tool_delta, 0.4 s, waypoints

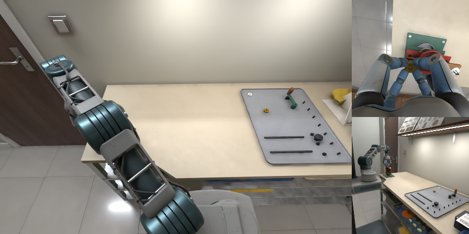R -356 571 430, 0 100 0, 82 0 -57, 21, tips 0 -20 157, 20 0 156, 0 20 157, -20 0 157. Base. Head -3 52. Camera 734, 0 78 62, 100 0 0

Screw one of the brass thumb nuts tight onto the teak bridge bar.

R500500499500500519485t500508496i488499494m500487494r514499493 B500500500 E500500
